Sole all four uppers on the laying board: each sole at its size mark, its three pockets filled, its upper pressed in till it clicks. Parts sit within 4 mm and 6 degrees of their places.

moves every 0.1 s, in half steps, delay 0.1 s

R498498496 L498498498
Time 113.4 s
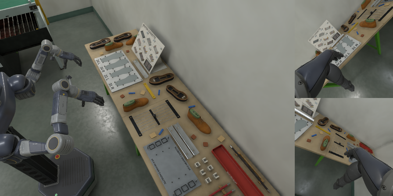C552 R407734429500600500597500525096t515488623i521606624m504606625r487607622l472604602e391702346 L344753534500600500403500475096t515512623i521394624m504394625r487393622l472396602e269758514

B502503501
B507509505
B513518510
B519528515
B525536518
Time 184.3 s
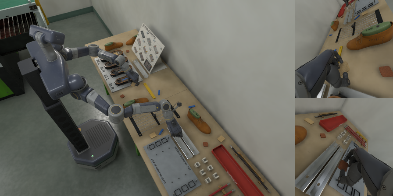C552 R534792405501600499555498416016t517524607i517567608m506543569r490541561l478540555e445733408 L459798523502600498414502552019t517477607i517430608m506456569r490459561l478460555e376755584

B495553470
Li501503498 B496544475
R500500498 B497534480
B498522487
B499509494
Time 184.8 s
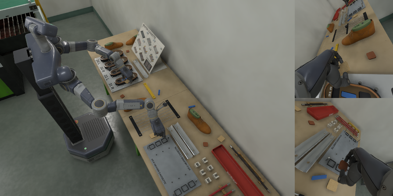C552 R510791406502600498546498411016t517524607i517567608m506543569r490541561l478540555e420733418 L447798531502600498420503560019t517478607i517431607m506456569r490459561l478460555e370754600

R500502496500500500500 L500500496
hold
hold
hold
hold
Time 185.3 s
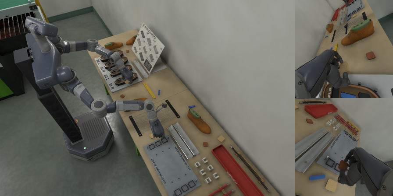C552 R510792405501600499546498411016t517524607i517567608m506543569r490541561l478540555e418733419 L448798530502600498420502560019t517478607i517431607m506456569r490459561l478460555e370754602

hold
hold
hold
hold
L500498512500486500500
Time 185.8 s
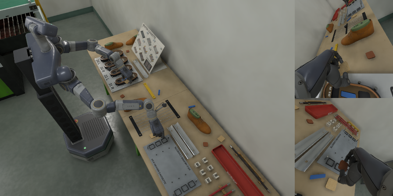C552 R510792405501600498546498411016t517524607i517567608m506543569r490541561l478540555e418733419 L447798531502600498420502560019t517478607i517431607m506456569r490459561l478460555e370754602

L502500524500470500500
L504502534500456502500
L504502540502446502500
L506504542502442502500
L508504542500440502500e506498494
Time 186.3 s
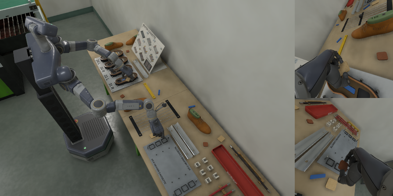C552 R510792405501600498546498411016t517524607i517567608m506543569r490541561l478540555e418733419 L449799539501600500404501528019t517478607i517431607m506456569r490459561l478460555e368755603

L508504544500440502500e510496490
L508502544500440502500e512498484
L508504544500440502500e514500480
L506508540500444502500e514500478
L504516532500456500500
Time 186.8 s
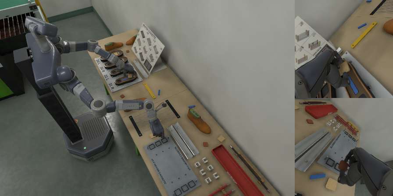C552 R510792405501600498546498411016t517524607i517567608m506543569r490541561l478540555e418733419 L452800550499600499404499472019t517478607i517431607m506456569r490459561l478460555e370755600

L502520520500472500500
L500514510500486500500
L498504504502496500500
hold
hold
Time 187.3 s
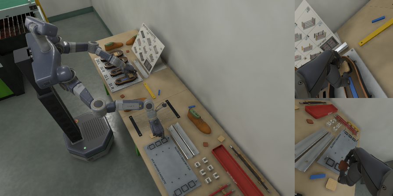C552 R510792405501600498546498411016t517524607i517567608m506543569r490541561l478540555e418733419 L453804554499600499411498455019t517478607i517431607m506456569r490459561l478460555e371757597

L498504500
L498510500498498500500
L496514500
L496514500
hold
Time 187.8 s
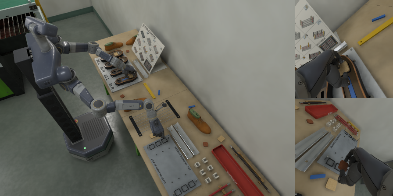C552 R510792405501600498546498411016t517524607i517567608m506543569r490541561l478540555e418733419 L452806554498600499411498454019t517478607i517431607m506456569r490459561l478460555e371758597

hold
hold
Li500502500
hold
L498500502500498500500
hold
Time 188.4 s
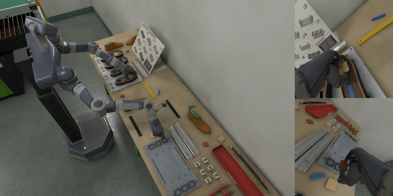C552 R510792405501600498546498411016t517524607i517567608m506543569r490541561l478540555e418733419 L452807554498600499411498454019t517477607i517430608m506456569r490459561l478460555e371758597

hold
hold
Li500501500
Lt500501500i500501500
Lt500502500i500499500
Lt500503500i500497500
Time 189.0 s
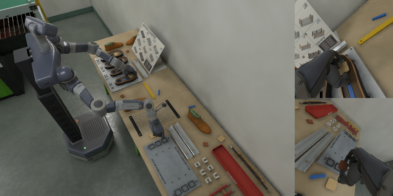C552 R510792405501600498546498411016t517524607i517567608m506543569r490541561l478540555e418733419 L453807554498600499412498453019t517478607i517430608m506456569r490459561l478460555e371758597

Lt499504500i500496500
Li499495500m500500501r500500501
Lt500502500m500500503r500500502l500500502
Lm500500504r500501503l501501503
R490488510500498500500 L496488502i500500499m500500504r500501503
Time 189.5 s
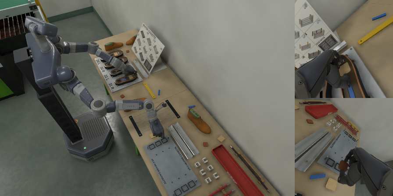C552 R510792405501600498546498411016t517524607i517567608m506543569r490541561l478540555e418733419 L453807554498600499412498453027t516482607i516424608m506456570r490459562l478460556e371758597

R480474530500492500500 L496472502r500500502l500500502
R464470556500484500500 L488450512r500500502l500500501e504478514
R446482586500476500500 L476432526500500498500l500500501e494472532
R436494604500472500500 L464420542
R432498610502470500500e478496480 L458414550
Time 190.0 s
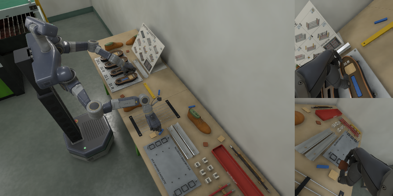C552 R503788417502600498556498417016t517524607i517567608m506543569r490541561l478540555e412730413 L450797557499600499412499453027t516483607i516424607m506457574r490460566l478461559e371754601

R432502612502470502500e486496488 L456412554502500500500
R434504610502470502500e490500492 L456414554
R434506610502470502500e500502500 L462426546502502500500
R434506610500470502500e508504506 L470444534
R434508610500470502500e518506516 L480466520500500500500
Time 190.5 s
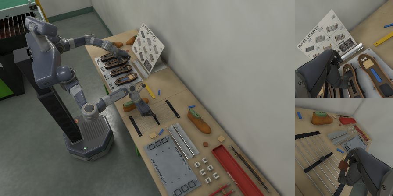C552 R485788447502600499576498436016t517524607i517567608m506543569r490541561l478540555e407730409 L440775571500600500411500454027t516483607i516424607m506457574r490460566l478461559e363747613

R436508610502468502500e522508520 L492484508
R436508610502468502500e530508528
R434508610502470502500e536508534
R434506610500470502500e542508542
R434506610500470502500e546510550
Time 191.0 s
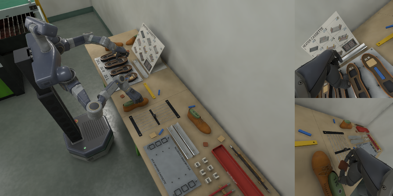C552 R468791477501600500592499460016t517524607i517567608m506543569r490541561l478540555e414731414 L438771573500600500411500454027t516483607i516424607m506457574r490460566l478461559e362745615

R434508610500470500500e550512562 L496500502
R434508610500470500500e550516570
R434508608500470502500e548514578
R434508608502470502500e544512586
R434510608502470502500e540512592
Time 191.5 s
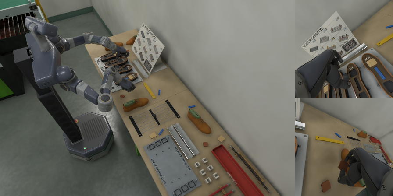C552 R450793507500600500599500488016t517524607i517567608m506543569r490541561l478540555e427735432 L438770573500600500411500454027t516483607i516424607m506457574r490460566l478461559e362745615

R434510608500470500500e534518600
R434510608500470500500e526516606
R436510610500470502500e518512608
R436512608500470502500e510512606
R434512608502470500500e502512602
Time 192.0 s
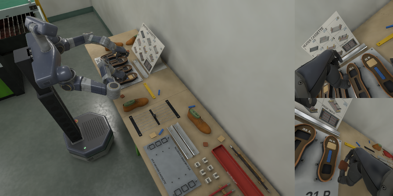C552 R433796537499600499599501516016t517524607i517567608m506543569r490541561l478540555e435738460 L437770573500600500411500454027t516483607i516424607m506457574r490460566l478461559e362745615

R436514606502470500500e492512602
R438518604500472500500e484514600
R446526586500476500500e482514580
R462532558502484500500e484514552
R482526530502490500500
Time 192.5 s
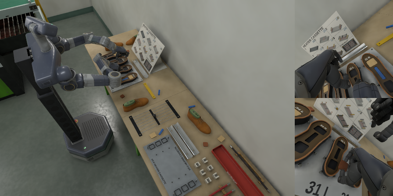C552 R416802565499600498591502542016t517524607i517567608m506543569r490541561l478540555e433741487 L437770574500600500411500454027t516483607i516424607m506457574r490460566l478461559e362745615

R494512508
R498502498
hold
hold
hold
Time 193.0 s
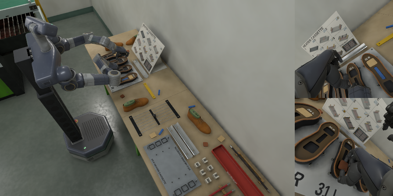C552 R414805569499600499589501546016t517524607i517567608m506543569r490541561l478540555e431743490 L437771573500600500411500454027t516483607i516424607m506457574r490460566l478461560e362745615

hold
R500500498
R502500498
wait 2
R498498498
hold
R498504500500498502500
R498510502
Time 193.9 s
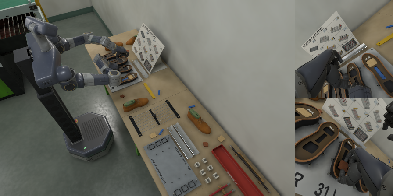C552 R414805568499600499589501545016t517524607i517567608m506543569r490541561l478540555e431743490 L437771573500600500411500454027t516483607i516424607m506457574r490460566l478461559e362745615

R498508500
hold
hold
hold
R500500498502498498500
hold
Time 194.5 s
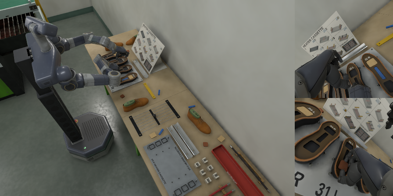C552 R414807569498600499589502546016t517524607i517567608m506543569r490541561l478540555e431744490 L437771573500600500411500454027t516483607i516424607m506457574r490460566l478461559e362745615

hold
hold
Ri500499500
Rt501500500i500499500
Rt500498500i500501500
Rt500497500i500503500
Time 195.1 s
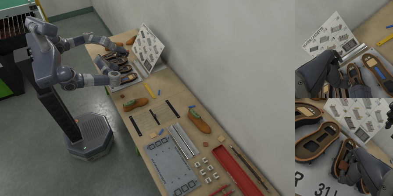C552 R414807569499600500588501547017t517524607i517568608m506543569r490541561l478540555e431744489 L437771573500600500411500454027t516483607i516424607m506457574r490460566l478461559e362745615

Rt499496500i500504499
Rt499496500i499505500
Rt499499500m500500503r500500502l500500502
Rm500500504
R500490496m500500504r500500502
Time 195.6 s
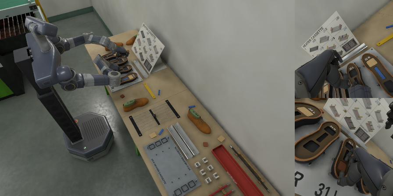C552 R414807569499600500588501547024t516519607i516573608m506543569r490541561l478540556e431744489 L437771573500600500411500454027t516483607i516424607m506457574r490460566l478461559e362745615

R504472490m500500503r500500502l500500502
R516462468r500500502
R536466434r500500502e520478426
R552474406l501499501e520474392
R560478392e512474370
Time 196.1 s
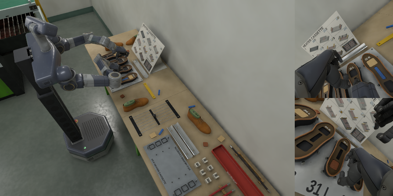C552 R418801562499600500588501547024t516520607i516574608m506543574r490541565l478540558e434741481 L437771574500600500411500454027t516483607i516424607m506457574r490460566l478461559e362745615

R562480390r500500501e498474364
R562482392e484474362
R562482392e468474364
R562482390e454472366
R562482390500502498500e444468380 L498506486500508500500t500499500
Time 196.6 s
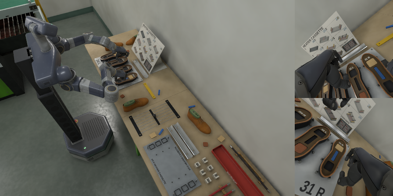C552 R436795532499600500588501547024t516520607i516574608m506543574r490540566l479539559e432734443 L437770573500600500411500454027t516483607i516424607m506457574r490460566l478461559e362745615

R562484390e434468392 L498518464500522500500
R562484392e426470402 L498530438500536500500
R562486390e424468416 L496542416500550500500
R562490390e426472430 L496552402500558500500
R562492392e434476448 L496552398500560498500
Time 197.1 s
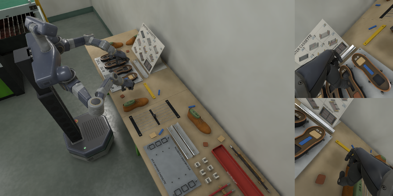C552 R453791502499600500588501547024t516520607i516574608m506543574r490540566l479539559e413725414 L437777561500600500402500478026t516482607i516424607m506457574r490460566l478461559e363748613

R560498394e440484456 L496552398498560498500
R560508396e452494468 L496552398498560500500
R548524416500500498500e470510482 L496552398500560500500
R526540452 L496554398500560500500
R508536482 L498550400498560500500e526512452
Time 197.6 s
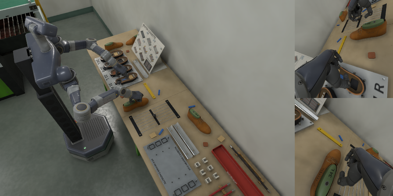C552 R470793475500600501589500546024t516520607i516574608m506543574r490540566l479539559e398722403 L437792532500600501406500534026t516482607i516424607m506457574r490460566l478461560e368755605

R500518498 L498550404498560498500e526506448
R496504502 L496544416498552498500
L496532436498538500500
L498518460498524500500
L498508484
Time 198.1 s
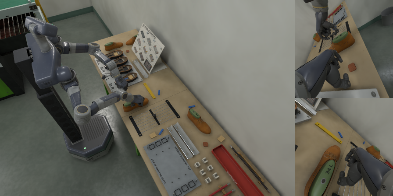C552 R471799472500600500589500546024t516520607i516574608m506543574r490540566l479539559e398725403 L437804508500600500434500575026t516482607i516424607m506456574r490460566l478461560e374757591

L496500498500502498500
L496498502
hold
hold
L498524502498500498500
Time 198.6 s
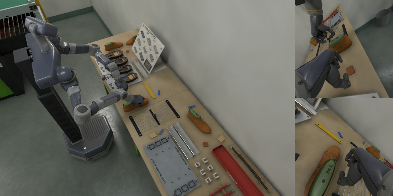C552 R471798472500600500589500546024t516520607i516574608m506543574r490540566l479539559e398725403 L437806506500600500438500578026t516482607i516424607m506456574r490460566l478461560e375758590

L498550504496500498500
L496556504
L496546502498500498500e492518496
L496526500
hold
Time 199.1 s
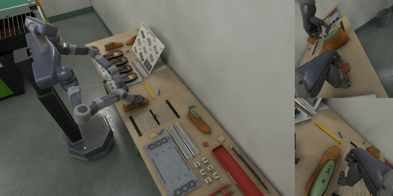C552 R471798472500600500589500546024t516520607i516574608m506543574r490540566l479539559e398725403 L437816506501600498438502578026t516482607i516424607m506456574r490460566l478461560e372764589

hold
Lt500496500i500504500
Lt501495500i501505500
Li501505500
Li501505500
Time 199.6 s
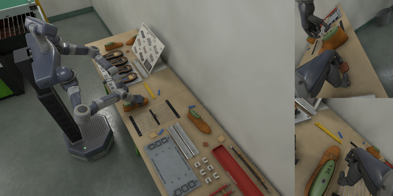C552 R471798472500600500589500546024t516520607i516574608m506543574r490540566l479539559e398725403 L437817506502600498438503578021t516479606i517428607m506457574r490460566l478461560e372764589

Li500505500
Li500505500
Lt500498500i500500501
Lt500499500i500501499m500500499r500500499l501500499
Lm500500497r500500497l501500498
Lt500498500i500504499l501500497
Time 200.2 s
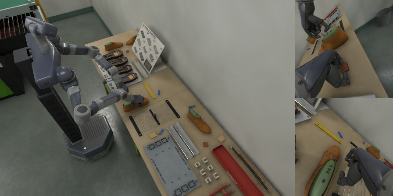C552 R471798472500600500589500546024t516520607i516574608m506543574r490540566l479539559e398725403 L437817506502600498438503578017t517477606i517432608m506456573r490460565l479461559e372764589

Lm500500497r500500497
Lm500500497r500499498l500499498
hold
R502498496500502500500t501505500i501495500 L498500500
R516502478500514500500t501506500 L498486500
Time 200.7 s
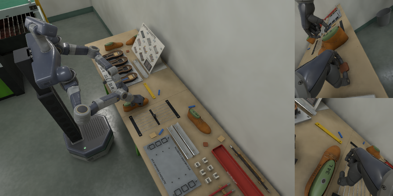C552 R471798472500600500589500546024t516520607i516573608m506543574r490540566l479539559e398725403 L437817506502600498438503578016t517476606i517433608m506456569r490459562l479460556e372764589

R536506454500528500500i501495500 L498470502
R556508430500542500500i500497500 L494450508500496500500
R568510414500550500500e514512508 L486440522500490500500
R574510408500554500500t500501500e524508514 L472440556500476500500
R574512406498556500500t500499499i500497499r500500499e528516518 L456446588500464500500
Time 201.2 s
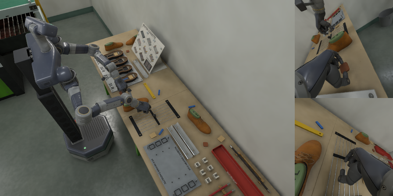C552 R485801455499600501599501514014t517526607i517567608m506543574r490540566l479539559e399727403 L435806510502600498433503574016t517476607i517433608m506456568r490459562l479460556e372761593

R574512406498556498500t500500499m500500497r500500497l500500498e536518524 L448456604500456500500
R576510406498556498500i500499499m499500500r500499500l501500500e544516532 L446466608500452500500
R576512406498556498500t500502500i500501500m500500501r500500501l500500501e552520540 L444472608500452502500
R572512410500554498500e554520546 L446474608500452502500
R556508428500544500500 L446476610500452502500
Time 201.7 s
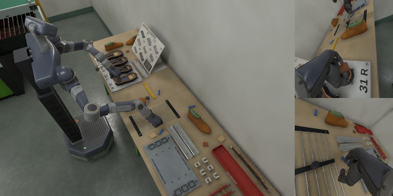C552 R506805429500600501592501462013t517527606i518566607m506543574r490540566l479539559e409731410 L421796538503600498408503540016t517476607i517433608m506456568r490459562l479460556e355762612

R540502450498530500500 L444474612502452502500e420504542
R518502476498516498500 L442478612502452502500e420502538
R504498492 L444478612502452502500e422502530
L444478610500452502500e420504524
L444478610500452500500e418500518
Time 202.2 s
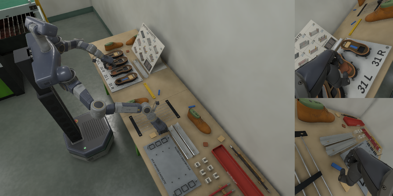C552 R514806420500600501583500444012t517528606i518566607m506543574r490540566l478539560e416734417 L407789568503600500400503496016t517476607i517433608m506456568r490459562l479460556e332765623

L446480612502452502500e420500514
L446480612502452502500e424498508
L446480610500452502500e428496504
L448480604500454502500e436496502
L458484584500464500500e452496498
